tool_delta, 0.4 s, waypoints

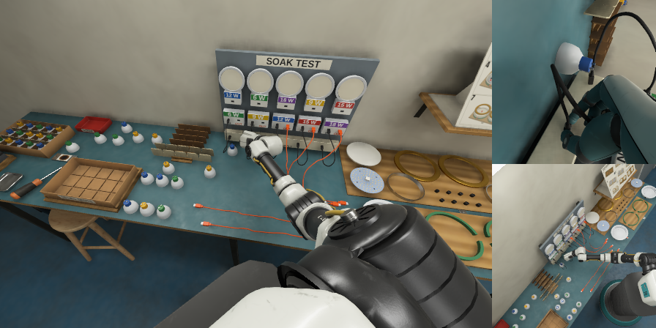R 24 662 700, 18 55 81, -98 8 16, 2, tips 16 34 123, 16 58 124, 6 44 72, -10 40 65, -21 39 58. Base. Head -36 50. Camera 717, 0 77 64, 100 0 0

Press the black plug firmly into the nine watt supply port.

R500500502500500500507t499498502i499505502m500500502r500500502l500499502 B500500500
